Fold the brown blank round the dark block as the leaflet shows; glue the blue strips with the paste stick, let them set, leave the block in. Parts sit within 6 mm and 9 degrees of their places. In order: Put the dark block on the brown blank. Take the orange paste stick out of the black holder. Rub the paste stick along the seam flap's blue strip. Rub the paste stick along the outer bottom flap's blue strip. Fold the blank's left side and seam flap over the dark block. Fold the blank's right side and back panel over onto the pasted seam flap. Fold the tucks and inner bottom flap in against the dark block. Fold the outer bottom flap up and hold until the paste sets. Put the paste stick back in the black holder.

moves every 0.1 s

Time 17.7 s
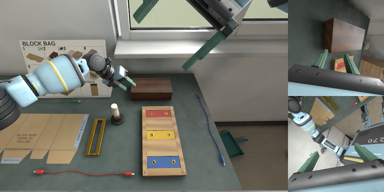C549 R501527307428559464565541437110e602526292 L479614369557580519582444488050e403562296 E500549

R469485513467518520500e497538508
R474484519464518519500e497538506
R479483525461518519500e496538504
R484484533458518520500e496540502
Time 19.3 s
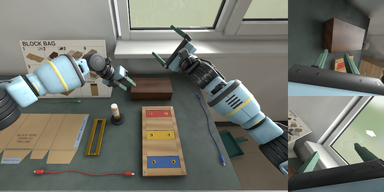C549 R516565383443484581560425527110e594590280 L479614369557580519582444488050e403562296 E500549

R512536520459509523500
R502525513462506522500
R497519507465504519500
R494520501466503516500
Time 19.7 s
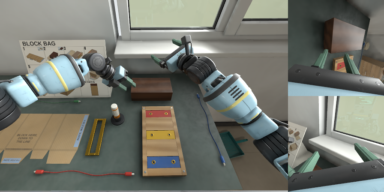C549 R517576388451515586580469552110e591589283 L479614369557580519582444488050e403562296 E500549

R495524497466503514500
R498528494467504511500
R503531491469505508500
R509534489470506505500
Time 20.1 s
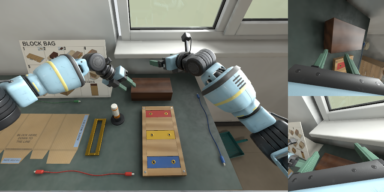C549 R517589385452547574586508551110e589586286 L479614369557580519582444488050e403562296 E500549

R513535487472506503500
R515534486474506502500
R516532485475507501500
R516528485478507500500
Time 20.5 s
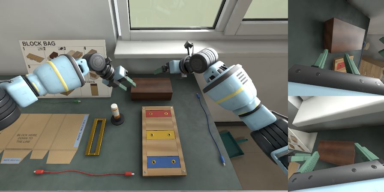C549 R523603378457571556590528535110e588585287 L479614369557580519582444488050e403562296 E500549

R515524485480506499500e504495502
R514520485483505499500
R512516486485504499500
R510513487487504500500
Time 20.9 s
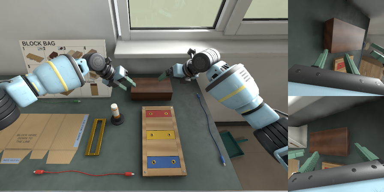C549 R529611372461583540592534520110e590584287 L479614369557580519582444488050e403562296 E500549

R508510490489503500500
R506508492492502499500
R504505494495502500500
R502503496497501500500
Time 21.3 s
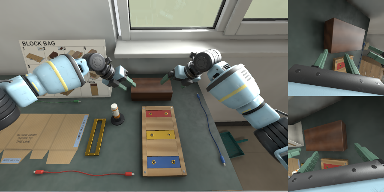C549 R531614369462587532593536513110e590584287 L479614369557580519582444488050e403562296 E500549

hold
hold
hold
R498507509500500500468 L501505510
R496515518 L502511520
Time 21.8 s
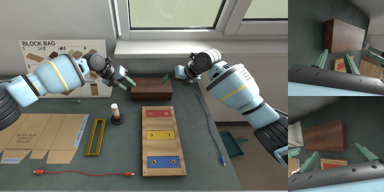C549 R531614370462587532593535513108e589584288 L479614370557580519582444487050e404562297 E500549

R494522524 L504516526
R493522524 L505517526
R491517517 L509514518
R489511509 L511509509
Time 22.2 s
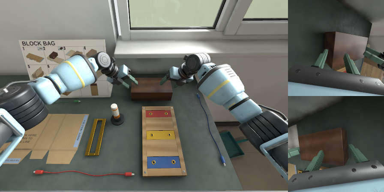C549 R528623379462587531593535513078e580582291 L481621380558580518582444488050e419565300 E500549

R488505503 L510504503
R490501501 L509502501
R491500500 L510501500
R490500500 L512500500
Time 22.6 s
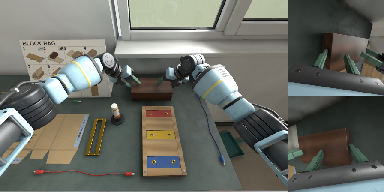C549 R525625380463588532593534513079e577582293 L484622381556580519583445488052e424566301 E500549

R489500500 L512500499
R490499500 L512499499
R490494499 L512494499
R490487499 L512487499
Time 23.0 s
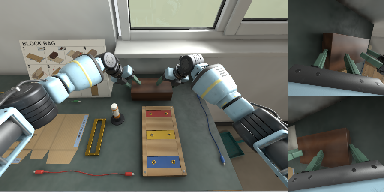C549 R525625380465588532594532512080e576582293 L484622381555582519584446489052e424565301 E500549

R490475499 L511475498
R489467498 L511466497e493484503
R489466498 L511467498
R490472499 L511472498
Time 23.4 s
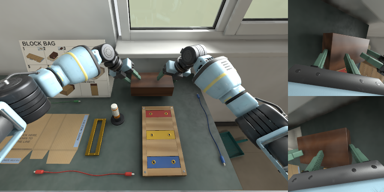C549 R525614380466588532594532512080e577578295 L484612381555582519584447489052e421559302 E500549

R490484498 L511483498
hold
hold
hold
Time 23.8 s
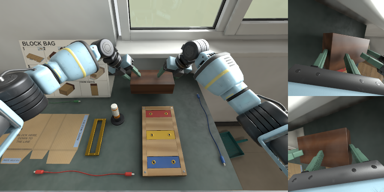C549 R525611380465588532594533512080e577577295 L484608381555582519584447489052e420558302 E500549

R491490494500495503500 L513489489501498497500
R493483489500491503500 L514482480501494497500
R494475485501487504500 L516474471501491496500
R496473482501485504500e513493500 L518472465500489496500e469481494
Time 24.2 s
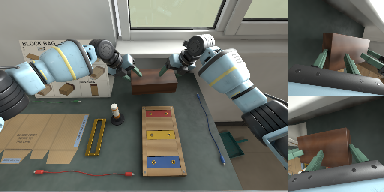C549 R526604376462588528592533522080e580576295 L486602373552582526585447498053e411555300 E500549

R496473480500484503500 L519472462500487496500
R496477479500483503500 L519476462500487496500
R495482478500483504500 L519480462501487496500
R495486477500483504500 L519483462501486496500
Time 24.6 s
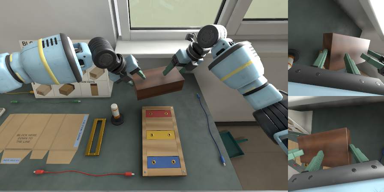C549 R529596369457588519585533541080e586573294 L490594357545582536583447516053e401546297 E500549

R494489477499483503500 L520486463501486496500
R495490477499483503500 L520487464501487496500e502491501
R494491477499483504500 L520489465501487496500e507492503
R494493476499482504500 L520490465502486497500
